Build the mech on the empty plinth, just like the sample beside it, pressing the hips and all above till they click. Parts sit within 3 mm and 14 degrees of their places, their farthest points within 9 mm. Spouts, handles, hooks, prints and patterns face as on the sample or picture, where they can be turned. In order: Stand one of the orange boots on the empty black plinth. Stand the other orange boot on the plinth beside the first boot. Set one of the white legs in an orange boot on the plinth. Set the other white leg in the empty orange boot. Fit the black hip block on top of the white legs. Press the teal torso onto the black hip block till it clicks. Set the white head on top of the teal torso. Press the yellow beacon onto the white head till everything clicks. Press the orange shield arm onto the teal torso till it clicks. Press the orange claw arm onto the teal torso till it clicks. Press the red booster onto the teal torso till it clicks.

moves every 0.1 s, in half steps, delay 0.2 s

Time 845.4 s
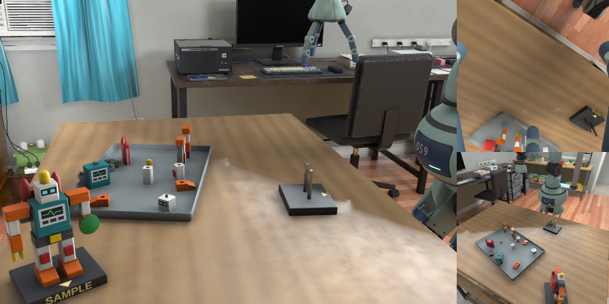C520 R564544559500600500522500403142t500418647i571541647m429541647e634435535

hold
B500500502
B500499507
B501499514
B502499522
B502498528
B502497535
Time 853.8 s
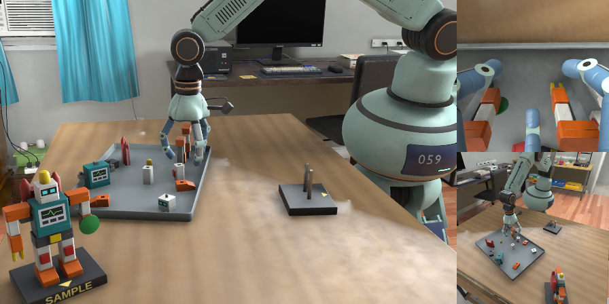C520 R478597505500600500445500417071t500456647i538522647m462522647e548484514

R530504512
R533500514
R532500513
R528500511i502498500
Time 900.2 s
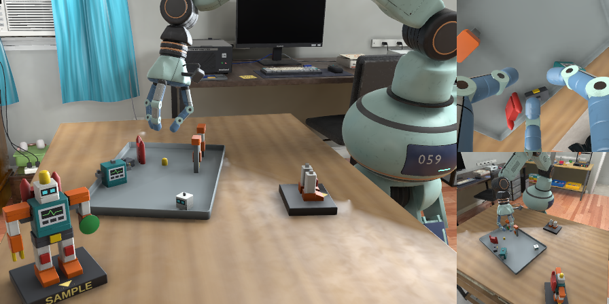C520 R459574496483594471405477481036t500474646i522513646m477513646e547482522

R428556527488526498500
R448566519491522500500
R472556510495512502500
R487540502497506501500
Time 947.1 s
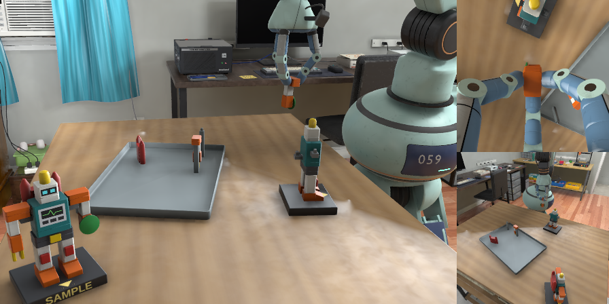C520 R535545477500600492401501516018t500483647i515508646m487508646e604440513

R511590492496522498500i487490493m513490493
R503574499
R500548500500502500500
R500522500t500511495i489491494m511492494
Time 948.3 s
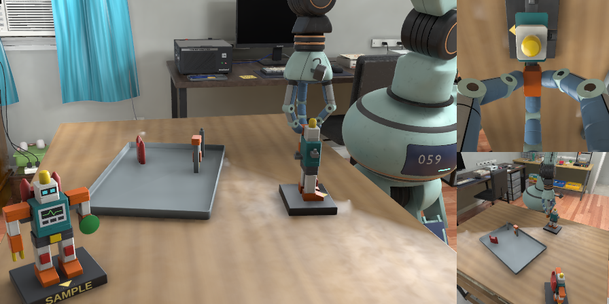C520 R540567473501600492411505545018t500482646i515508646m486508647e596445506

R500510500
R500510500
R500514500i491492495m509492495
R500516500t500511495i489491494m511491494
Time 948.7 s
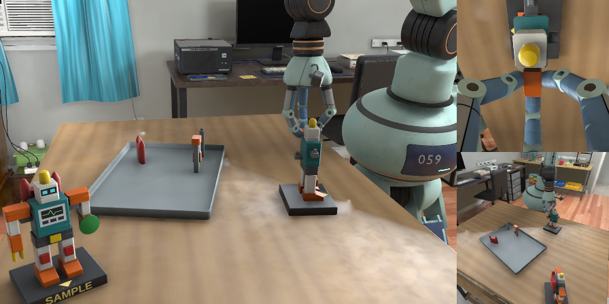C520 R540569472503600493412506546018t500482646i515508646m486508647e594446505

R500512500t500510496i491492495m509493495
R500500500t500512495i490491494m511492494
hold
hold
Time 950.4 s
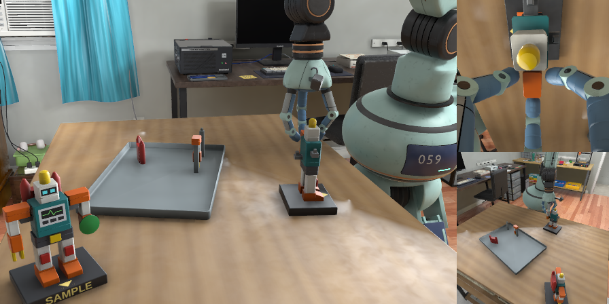C520 R540570472503600493412506546034t500475647i521512647m479513647e593447504

R500462500
hold
R500494500
hold
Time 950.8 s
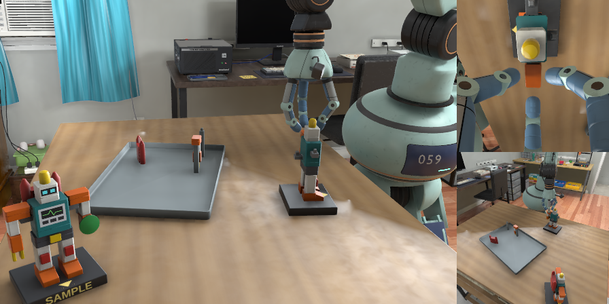C520 R540565472503600493412506546033t500476647i521512647m479513647e596444506

hold
R500490496t500511500i490495500m510494500
R500482491502500501500t500512500i489494500m511493500
R500488488507498504500t500504499i496498498m504498498
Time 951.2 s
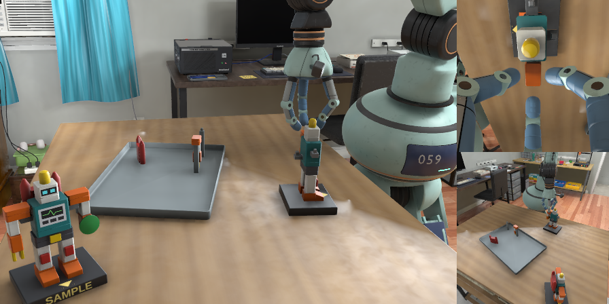C520 R540564472503600493412506546030t500477647i520511647m480512647e597444507

R501500487511496506500t500510495i487492493m513492493
R500512488509496505500t500504498i494497497m505497497
R499518493t500511496i487492494m513492494
R501514498t500514493i483490489m517490489
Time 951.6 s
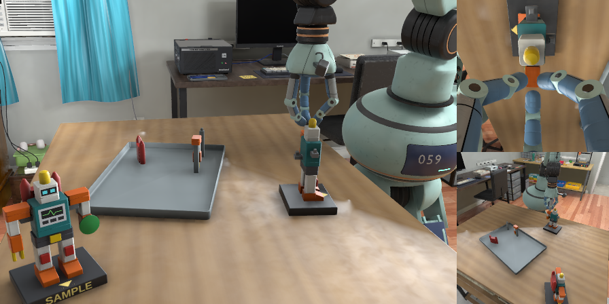C520 R540563470500600499410500545003t500489644i508504643m492505643e598445504

Rt500516491i481489486m520489486
Rt500495502i504503503m496503503
Rt500496502i503502502m497502502
Rt500495502i504503502m496503502
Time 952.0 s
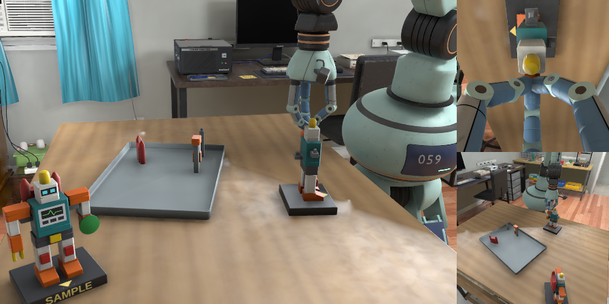C520 R540565469500600500410500544000t500492644i506503643m494503643e597445504

R500502500t500500502i500501502m499501502
R499506502t500502501m500500502
R499508502t500503501m501500502
R498510499t500504501i497498501m503499501
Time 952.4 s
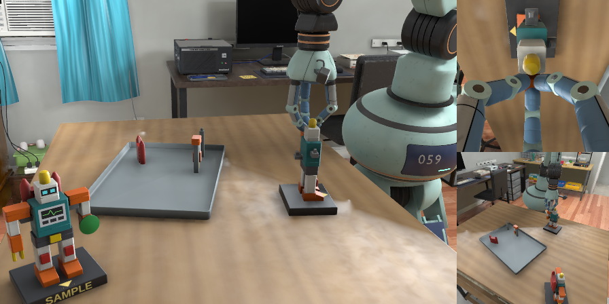C520 R540566470500600499410500544005t500489646i509505646m491505646e597446504

R500512500t500504500i496498500m504498500
R500516500t500505500i496498500m505498500
R498522499t500506497i493496496m507496496
R498526499t500515492i483489488m517490488
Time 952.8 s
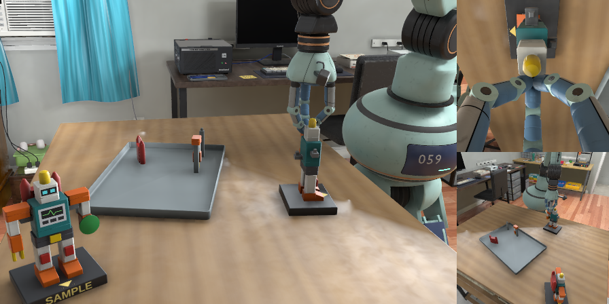C520 R540566470500600499410500544000t500492647i507504647m493504647e596446503

R498530499t500522486i474484479m526485479
R500534500t500522486i473484478m527484478
R499538502
R496502498
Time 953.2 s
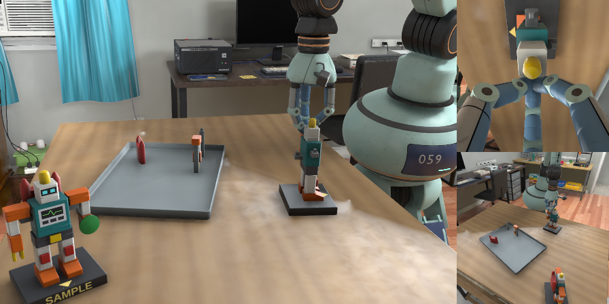C520 R540567470499600499410500544000t500494645i505504646m494503646e596446503

hold
R498504499
hold
hold
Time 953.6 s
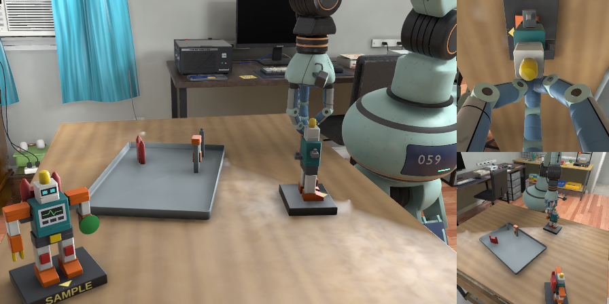C520 R540567469500600499410500544000t500494646i505503646m494503646e596446503

hold
R501486503t500520487i475485479m525485479
R497466505t500509493i486491488m514492488
R479448514500502500500t500490499i506503498m494503498
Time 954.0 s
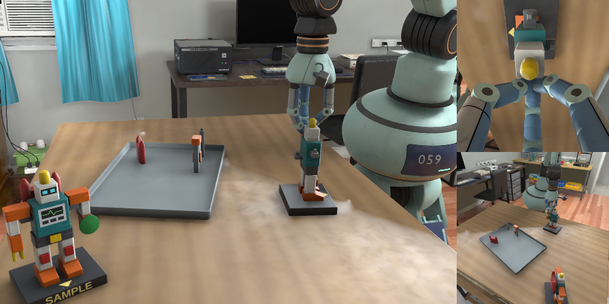C520 R540566469500600499410500544000t500494646i505503646m494503646e597446504

R455442523t500483501i519511501m481511501
R428464536500504500500t500479502i520512502m481512502
R409494546500506500500t500484502
R401518551500506500500
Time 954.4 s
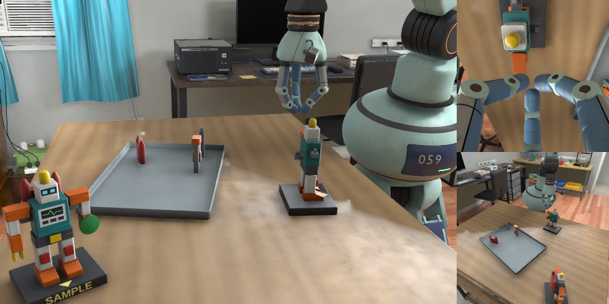C520 R531555475500600499411500546025t500479646i518510646m482510646e596444507

R403532552500506500500
R407540549500508500500
R407542549499508502500
R407544549499506502500
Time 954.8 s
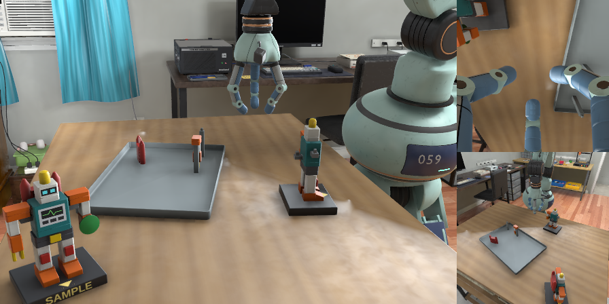C520 R510561486501600499414501551043t500471647i525515647m475515647e580452509

R410544547499506502500
R416546545499506502500
R426544539
R449534527
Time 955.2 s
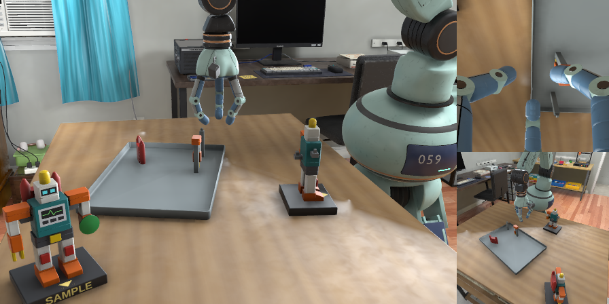C520 R490571496501600498416502555043t500471647i526515647m475515647e563464512

R472526514
R487514507
hold
R500500500500502500500
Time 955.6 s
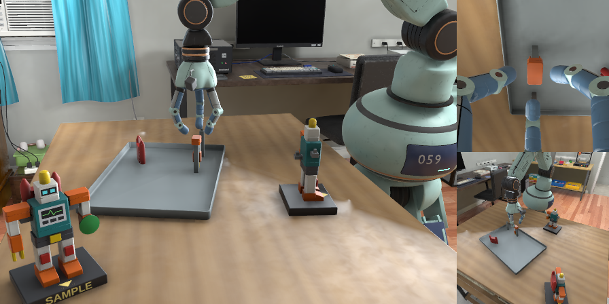C520 R483577500500600498416502555043t500471647i526515647m475515647e557471514

hold
hold
R500512496499500502500t500506500i495497500m504497500
R501526494498502504500
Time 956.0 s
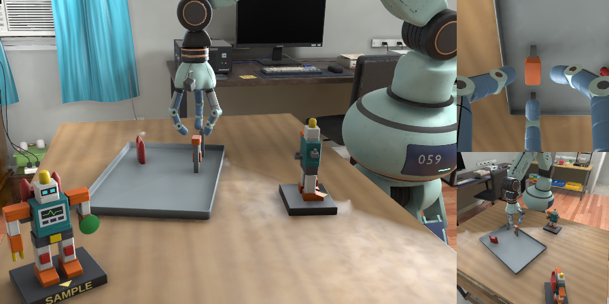C520 R483577500501600498417502556043t500471647i526515647m475515647e557471514

R500526496t500506500m504497500
R500518500t500506500i495497500m505497500
R500510500t500506500i495497500m505498500
Rt500506500i495497500m505498500
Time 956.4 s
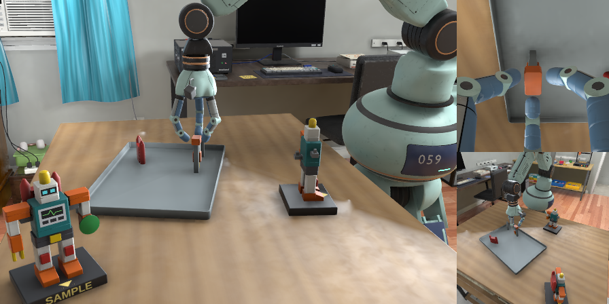C520 R483581499499600497417501556031t500478647i521512647m479512647e556472513

Rt500506500i495497500m505497500
Rt500500499i495497500m505497500
Rt500504498i496497498m504497498
Rt500508496i490494495m509494495
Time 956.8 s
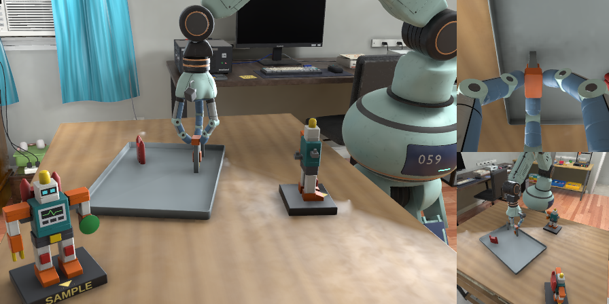C520 R483582499499600497417501556022t500482648i516510648m483510648e556472513

Rt500514494i485492491m514492492
Ri485491491m515492492
hold
hold
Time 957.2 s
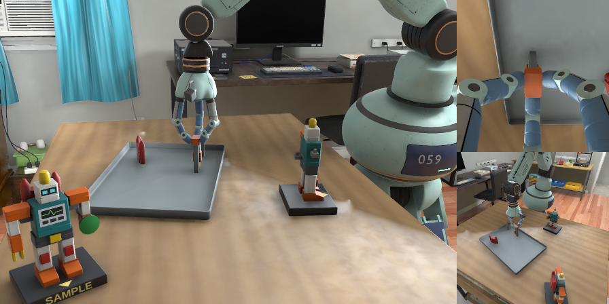C520 R483582499499600497417501556019t500483647i515509647m484509646e556472513

R500494500
R500488500
R498484499
R498486499
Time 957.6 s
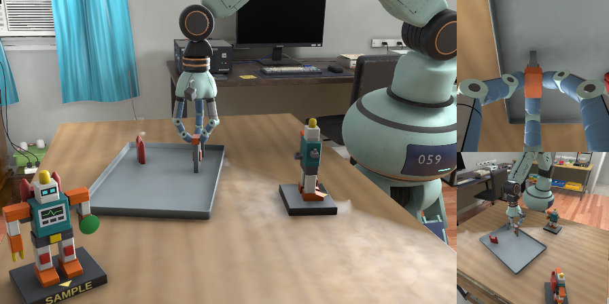C520 R483581499499600497417501556018t500484647i515509646m485509646e556472513

R500492500
Ri487490491
hold
hold
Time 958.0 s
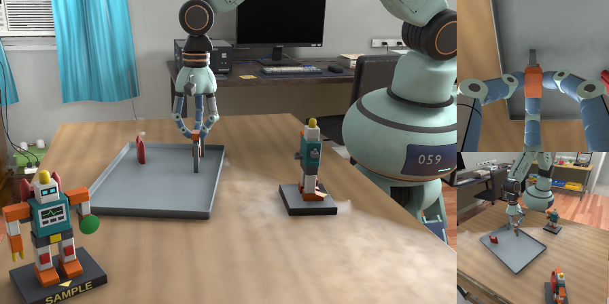C520 R483579499499600497417501556018t500483647i515509646m485509646e557471513

R500482500
R500460500
R500434500
R500414500500498500500
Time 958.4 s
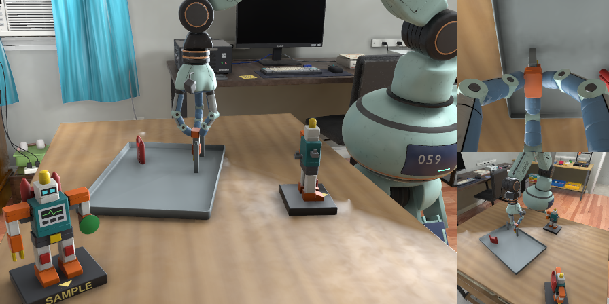C520 R483575499499600497417501556018t500483647i515509646m485509646e558469514

R506404494500486500500i487490493m513492493
R515406485502472501500
R530420475502454501500
R542440466502438501500t500511495i489491494m510494494
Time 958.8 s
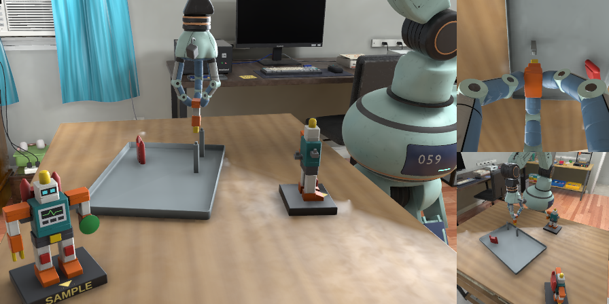C520 R484555498498600497412500547018t500483647i515509646m485509646e565461515

R547458460502430501500i488490493m511493494
R549470456502426501500t500512494i486489492m512492493
R548478458501424498500i486490492
R548484458501422498500
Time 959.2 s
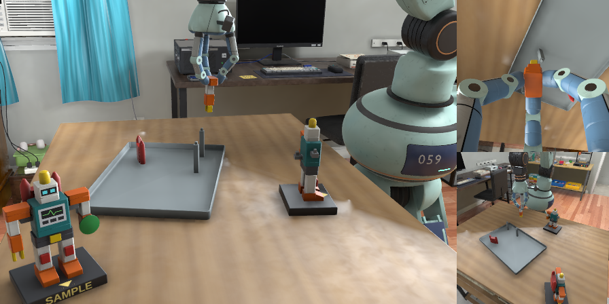C520 R494545490498600498400498499018t500483647i516508646m486509646e575454512

R548490458502422501500
R547492460502422501500
R547492460501420498500
R547494460501420498500
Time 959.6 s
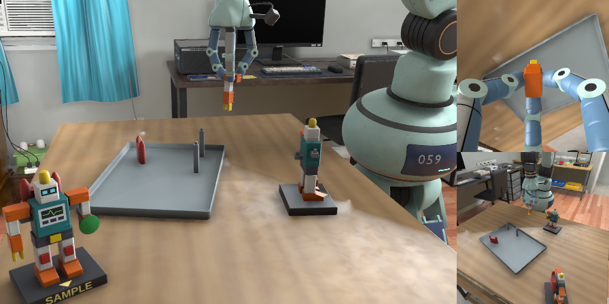C520 R504542481499600499418498443018t500483646i516509646m486509646e582450509

R544496461500420500500
R547496460500420500500
R547496460501420498500
R547498460501418498500
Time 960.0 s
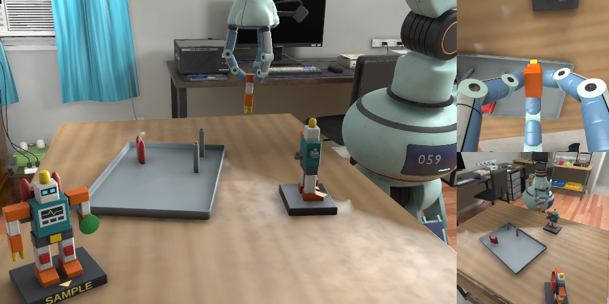C520 R515541472500600499465499406018t500483646i516509646m486509646e589448507

R547498460501420498500
R547502460501422498500
R549504456501422498500
R552510455501424498500
